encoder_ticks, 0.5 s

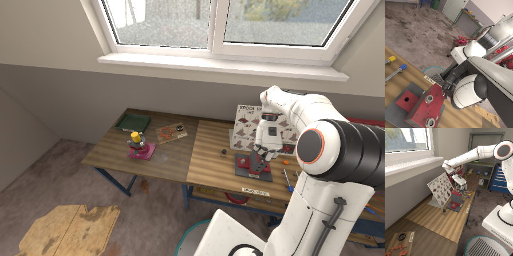R joints -19 27 88 -51 126 127, 511 109 227, 1 -1 -100, -87 -48 -1, 0, tips 22 64 172, 33 77 175, 8 80 177, -14 60 80, -31 59 73. Torso joints 591. Base. Camera 7 204 807, 56 40 -73, 58 -82 0
1828,2359,3047,1469,3479,3494,0,22,64,172,33,77,175,8,80,177,-14,60,80,-31,59,73,591,0,0,2048

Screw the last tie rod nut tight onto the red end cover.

1968,2362,3054,1787,3404,3950,0,23,68,170,32,75,175,8,75,174,-15,60,82,-30,58,74,590,0,0,2048
